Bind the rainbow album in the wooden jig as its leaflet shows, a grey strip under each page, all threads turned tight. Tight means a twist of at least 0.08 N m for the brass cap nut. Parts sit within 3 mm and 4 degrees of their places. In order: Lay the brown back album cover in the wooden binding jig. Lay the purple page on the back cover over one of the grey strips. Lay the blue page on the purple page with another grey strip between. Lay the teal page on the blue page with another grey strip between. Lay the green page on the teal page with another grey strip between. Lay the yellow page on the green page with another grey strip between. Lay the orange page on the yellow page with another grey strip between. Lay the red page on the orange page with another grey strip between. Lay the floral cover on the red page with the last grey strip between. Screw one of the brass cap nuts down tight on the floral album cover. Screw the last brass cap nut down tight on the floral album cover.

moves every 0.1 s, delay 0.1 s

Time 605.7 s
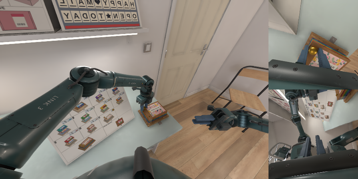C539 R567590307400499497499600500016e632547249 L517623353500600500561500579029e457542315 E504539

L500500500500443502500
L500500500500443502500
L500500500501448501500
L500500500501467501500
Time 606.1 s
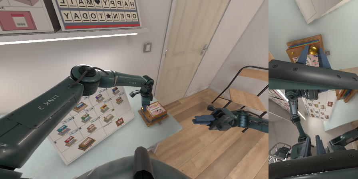C539 R567590307400499497499600500016e632547249 L517624353500600500484500599029e458541315 E504539

L500500500500487500500
hold
L500500500500500500489
hold
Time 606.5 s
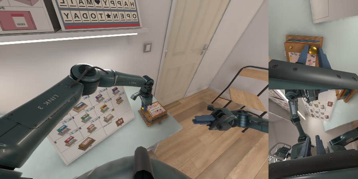C539 R567590307400499497499600500016e632547249 L517623353500600500473500596028e458541315 E504539

hold
hold
hold
L500500500500500500493
L500500500500500500504
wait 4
L500500500499523500500
L500500500499546499500
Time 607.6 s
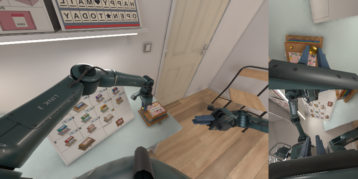C539 R567590307400499497499600500016e632547249 L517623353500600500473500596023e458541315 E504539

L500500500500556498500
L500500500500557498500
L500500500499557499500
L500500500499556499500
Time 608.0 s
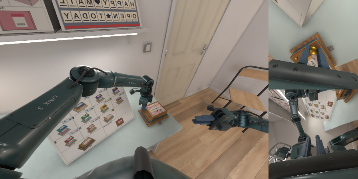C539 R567590307400499497499600500016e632547249 L517624353500600500554500584024e457543315 E504539

L500500500500556499500
L500500500500556499500
L500500500500557498500
L500500500499557498500
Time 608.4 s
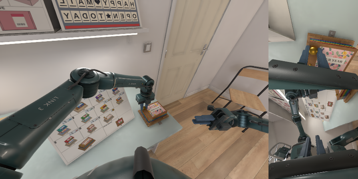C539 R567590307400499497499600500016e632547249 L517624353499600500596501527024e457544315 E504539

L500500500499556498500e499500500
L501500500500556498500
L501500500500557498500
L500500500499557498500
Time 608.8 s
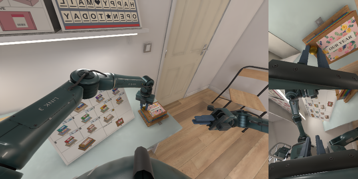C539 R567590307400499497499600500016e632547249 L517624353500600501579501439024e456546315 E504539

L500500500499556498500
L500500500499556499500
L500500500499557499500
L500500500499557499500
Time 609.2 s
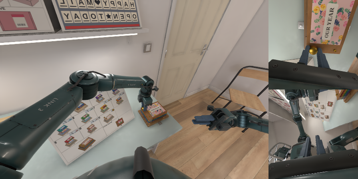C539 R567590307400499497499600500016e632547249 L517624353500600501508501400024e456547315 E504539

L500500500499556498500
L500500500499556499500
L500500500499556499500
L500500499499557499500
